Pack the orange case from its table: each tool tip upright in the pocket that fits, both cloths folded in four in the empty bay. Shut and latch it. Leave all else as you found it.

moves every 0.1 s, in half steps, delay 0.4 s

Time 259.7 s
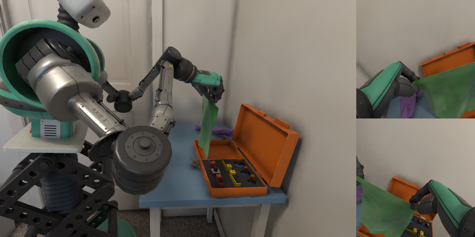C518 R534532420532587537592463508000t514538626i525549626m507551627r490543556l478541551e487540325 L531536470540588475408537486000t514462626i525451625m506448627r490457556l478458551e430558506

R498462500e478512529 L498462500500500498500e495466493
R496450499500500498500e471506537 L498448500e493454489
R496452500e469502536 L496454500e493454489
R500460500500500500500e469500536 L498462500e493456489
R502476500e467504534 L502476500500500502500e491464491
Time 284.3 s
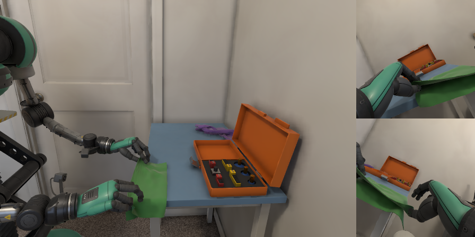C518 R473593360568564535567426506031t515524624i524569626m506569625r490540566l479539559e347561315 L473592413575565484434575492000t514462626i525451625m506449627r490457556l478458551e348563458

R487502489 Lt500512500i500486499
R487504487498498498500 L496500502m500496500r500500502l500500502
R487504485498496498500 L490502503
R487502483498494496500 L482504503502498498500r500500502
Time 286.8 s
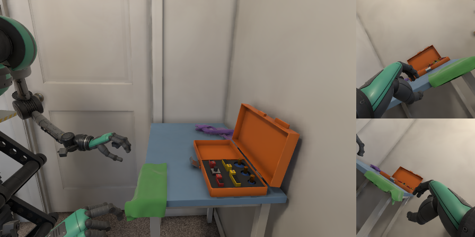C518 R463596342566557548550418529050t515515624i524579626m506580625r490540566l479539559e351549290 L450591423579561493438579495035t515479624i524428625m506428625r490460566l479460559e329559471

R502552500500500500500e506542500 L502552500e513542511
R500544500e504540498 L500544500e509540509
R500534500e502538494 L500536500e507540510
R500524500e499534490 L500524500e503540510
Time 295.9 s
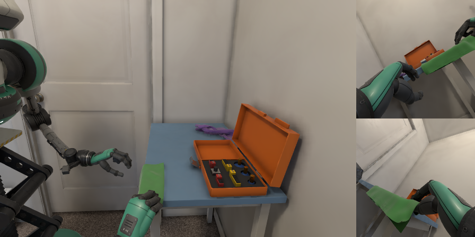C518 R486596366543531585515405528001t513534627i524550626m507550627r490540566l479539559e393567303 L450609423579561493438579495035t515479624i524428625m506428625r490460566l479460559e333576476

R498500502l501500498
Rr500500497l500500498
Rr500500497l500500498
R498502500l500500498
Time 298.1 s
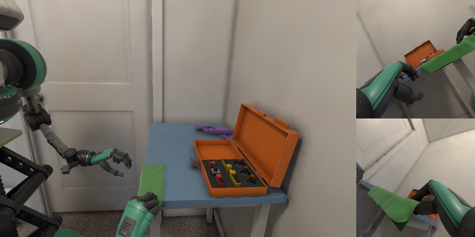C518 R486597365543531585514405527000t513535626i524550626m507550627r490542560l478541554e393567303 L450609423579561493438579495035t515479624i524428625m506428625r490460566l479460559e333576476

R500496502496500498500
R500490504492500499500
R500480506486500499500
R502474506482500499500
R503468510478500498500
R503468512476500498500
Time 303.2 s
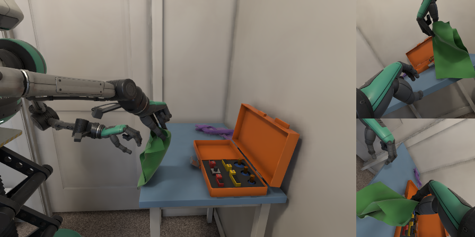C518 R492555395550586508509486599000t514535627i524549625m507550627r490541560l479540554e422501298 L460586429567575497425566491035t515479624i524428625m506428625r490460566l479460559e341575479

R492460501 L543472515499498510500
R492464501498500498500e494478498 L539476513499498510500
R492466501 L533478512501498508500
R494474500 L525484510500498504500
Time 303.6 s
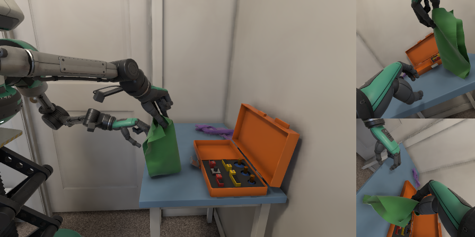C518 R492545397550587504509490599000t514535627i524549625m507550627r490541560l479540554e423497301 L470580433561580498421560489035t515479624i524428625m506428625r490460566l479460559e354575481

R496484500 L517488507500498502500
R498492500
hold
hold
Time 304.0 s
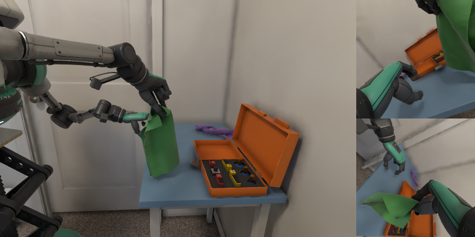C518 R491538397551586503509492599000t514535627i524549625m507550627r490541560l479540554e422493301 L478575436555584499417554488035t515479624i524428625m506428625r490460566l479460559e364573482

hold
hold
hold
hold
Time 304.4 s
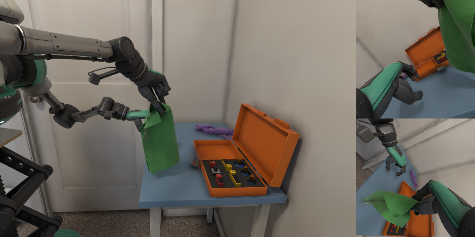C518 R490535397551586503509492599000t514535627i524549625m507550627r490541560l479540554e422492300 L480574437554584499416553487035t515479624i524428625m506428625r490460566l479460559e367572481

hold
hold
hold
hold
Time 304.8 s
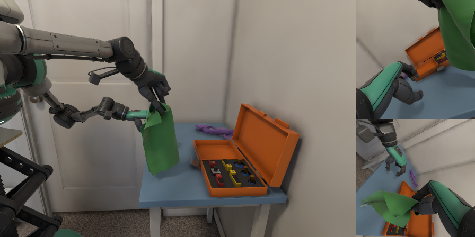C518 R490535397551586503509492599000t514535627i524549625m507550627r490541560l479540554e422492300 L480574437554584499417553487035t515479624i524428625m506428625r490460566l479460559e367572481

hold
hold
R498498500500504500500
R496496502500508500500
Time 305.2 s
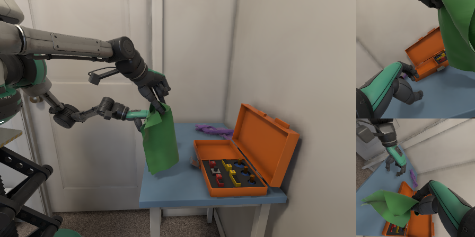C518 R490535397551586503509492599000t514535627i524549625m507550627r490541560l479540554e422492300 L480574437554584499417554487035t515479624i524428625m506428625r490460566l479460559e367572481

R492490505500516500500
R489490511498518500500
R480494528e519542513 Le498500500
R484494523498508500500e531614510
R503494492500516500500e523638508
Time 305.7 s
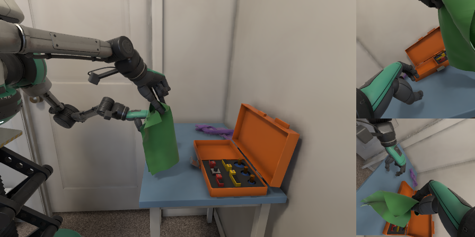C518 R490535398551586501511492599000t514535627i524549625m507550627r490541560l479540554e422492301 L480574437554584499417553487035t515479624i524428625m506428625r490460566l479460559e367572481

R511494481502516500500t502514496i499495499e511602511 L502500500
R503494490500514498500t502516495r500501499l500501499e505564516
R494490504498514498500t502515495r500501498e508564531
R491486511500520498500t502516495m499493496l500501498e510598561
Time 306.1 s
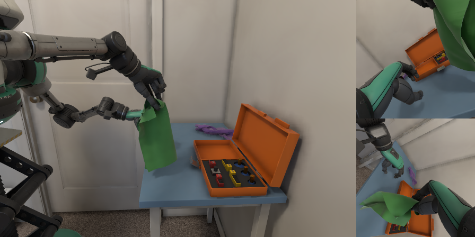C518 R486533402550586496520493598000t514535627i524549625m507550627r490541560l479540554e425501303 L480574437554584499417554487035t515479624i524428625m506428625r490460566l479460559e366572481

R491488509500526500500t502517495i497494498m499492496r499500498e506610582
R492490505500528500500t502518495r499501498e500590586
R492488505498524498500i497493498l500500499e495558575
R492492505498518498500e496534554
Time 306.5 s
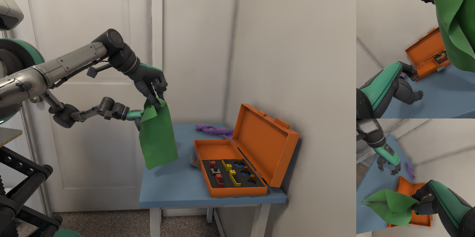C518 R487532399550586491532492595000t514536626i525550625m507550627r490542559l479541554e427519307 L480574437554584500417554487035t515479624i524428625m506428625r490460566l479460559e367572481

R494492504498510498500r500500499e498516534
R496498502498504500500t502517495i499495498
Rt502514496i499496499m499494497
Rt502513496i499497499r500499501l501500501
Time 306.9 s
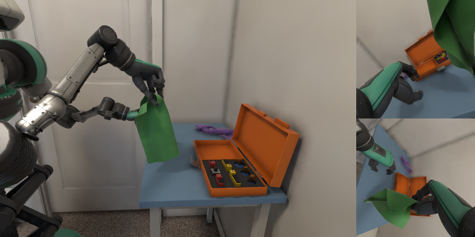C518 R486530400547587482548492587000t514536626i524549625m507550627r490543557l478541552e427538323 L480574437554584500417553487035t515479624i524428625m506428625r490460566l479460559e367572481

Ri499497499r500499502l501499502
Rr500499503
Rl500499502
hold
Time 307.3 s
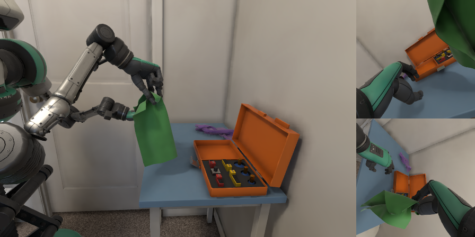C518 R485529400546586479553492585000t514535626i524548625m506550627r490543556l478541551e427540328 L480574437554584499417553487035t515479624i524428625m506428625r490460566l479460559e367572481

Rr500500501
B503501502
B509502504
R502500502 B514503506
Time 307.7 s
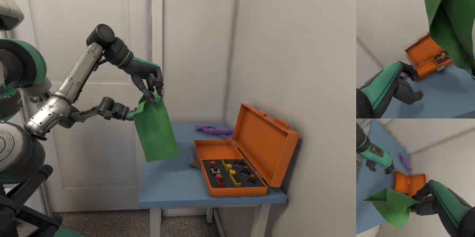C518 R485529400546586479552492585000t514535626i524549625m506550627r490542559l479540554e427540328 L480574437554584499417554487035t515479624i524428625m506428625r490460566l479460559e367572481

B519503508
B523504510
B528506512
B531507513
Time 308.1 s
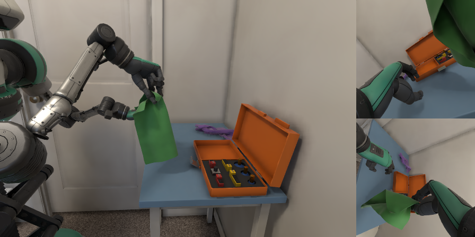C518 R486529401546586480552492585000t514535626i524549625m506550627r490541560l478540554e429540329 L481574438554584500417554486035t515479624i524428625m506428625r490460566l479460559e368572482

B534507514
B536508516
B539508517
B540508517
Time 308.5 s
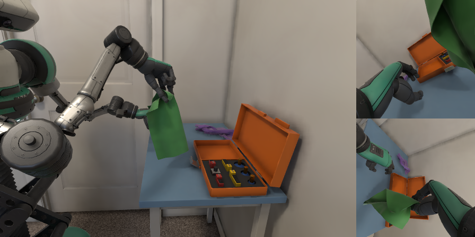C518 R495529409547586481549492587000t514535626i524549625m506550627r490541560l478540554e440540334 L489574445554584502417554484035t515479624i524428625m506428625r490460566l479460559e374572486

B540508517
B540509517
B539509517
B537508516
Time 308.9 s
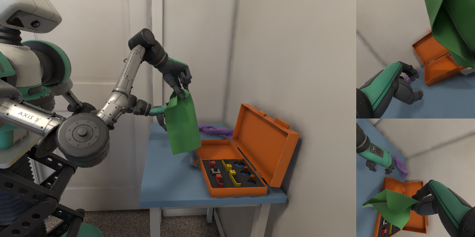C518 R509529421548586483545492589000t514535626i524549625m506550627r490541560l478540554e458540344 L501574458554584504418554480035t515479624i524428625m506428625r490460566l479460559e385572492

B535507515
B532506514
B528506512
B525505510
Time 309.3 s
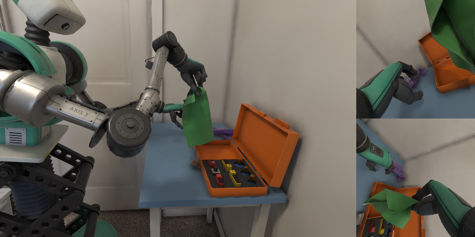C518 R524529436548586486541492591000t514535626i524549625m506550627r490541560l478540554e476540356 L515574472554584507419553476035t515479624i524428625m506428625r490460566l479460559e396572500

B521504509
B515503507
B510502504
hold
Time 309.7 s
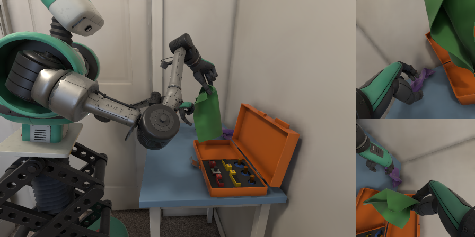C518 R536529448549586488537492593000t514535626i524549625m506550627r490541560l478540554e491540366 L525574483553584509420553473035t515479624i524428625m506428625r490460566l479460559e405572507

hold
hold
hold
hold
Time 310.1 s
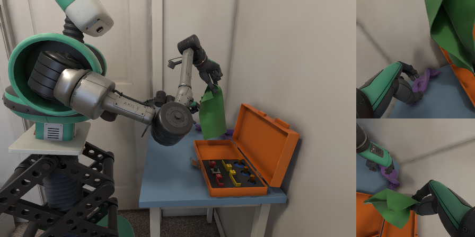C518 R541529454549586489535493593000t514535626i524549625m506550627r490541560l478540554e498540372 L529574490553584510421553471035t515479624i524428625m506428625r490460566l479460559e409572511

hold
hold
hold
hold
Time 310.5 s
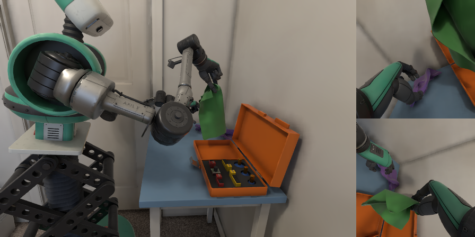C518 R541529454549586489535492593000t514535626i524549625m506550627r490541560l478540554e498540372 L529574489553584510421554471035t515479624i524428625m506428625r490460566l479460559e409572511

hold
hold
hold
hold
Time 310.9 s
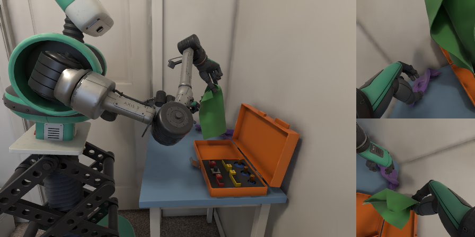C518 R541529454549586489535492593000t514535626i524549625m506550627r490541560l478540554e498540372 L529574490553584510421554471035t515479624i524428625m506428625r490460566l479460559e409572511

hold
hold
hold
hold
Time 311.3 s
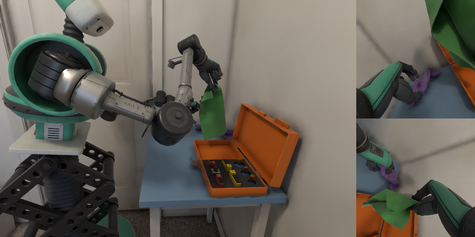C518 R541529454549586489535492593000t514535626i524549625m506550627r490541560l478540554e498540372 L529574490553584510421553471035t515479624i524428625m506428625r490460566l479460559e409572511

hold
hold
hold
hold
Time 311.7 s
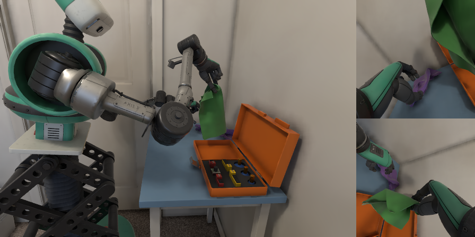C518 R541529454549586489535492593000t514535626i524549625m506550627r490541560l478540554e498540372 L529574490553584510421554471035t515479624i524428625m506428625r490460566l479460559e409572511

R500504504
R499510508
R499520512
R500528516
R502534516502500500500e489522507
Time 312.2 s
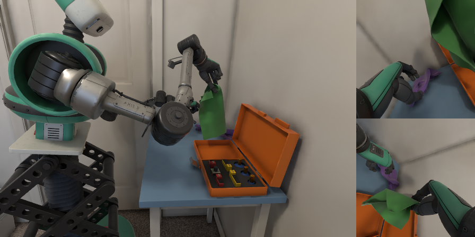C518 R541529454549586489535492593000t514535626i524549625m506550627r490541560l478540554e498540372 L529574490553584510421554471035t515479624i524428625m506428625r490460566l479460559e409572511

R503534512e486526502
R502532500504498499500
R503530490506496497500
R506530481508496497500
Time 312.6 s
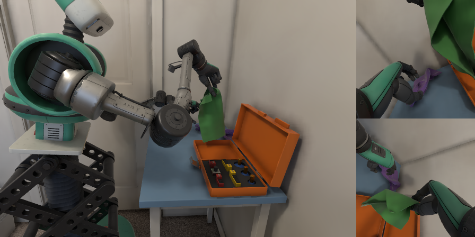C518 R541534457549586489535492593000t514535626i524549625m506550627r490541560l478540554e498542373 L529574490553584510421554471035t515479624i524428625m506428625r490460566l479460559e409572511

R509526477510496499500
R510520471512494499500
R510516465512494499500
R511514461514494498500
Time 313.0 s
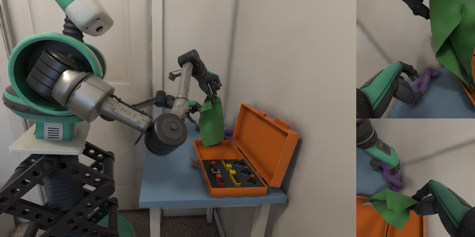C518 R542541457550586493533489594000t514535626i524549625m506550627r490541560l478540554e495547371 L529574490553584510421554471035t515479624i524428625m506428625r490460566l479460559e409572511

R511512459514494498500
R513512457514494500500
R513512457514494500500
R513514457514494498500
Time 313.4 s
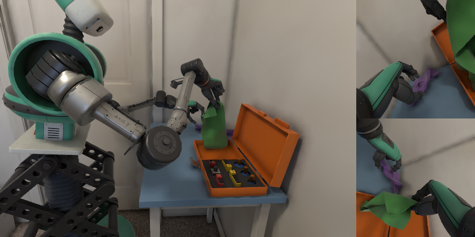C518 R544546451551586502530480593000t514535626i524549625m506550627r490541560l478540554e491552361 L529574490553584510421553471035t515479624i524428625m506428625r490460566l479460559e409572511

R513516459514494498500
R513518459514494500500e472506450
R513520461514494500500e472504450
R513522461514494500500e471504454
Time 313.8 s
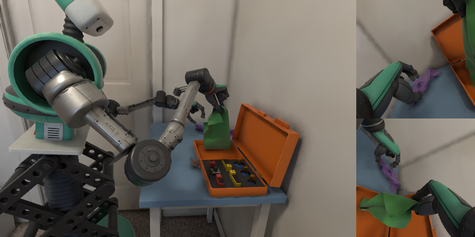C518 R547548442552584514525469592000t514535626i524549625m506550627r490541560l478540554e485557350 L529574490553584510421553471035t515479624i524428625m506428625r490460566l479460559e409572511

R513524461514494500500e469504460
R513524461514496500500e470500462
R511524463514496500500
R510524465514494500500
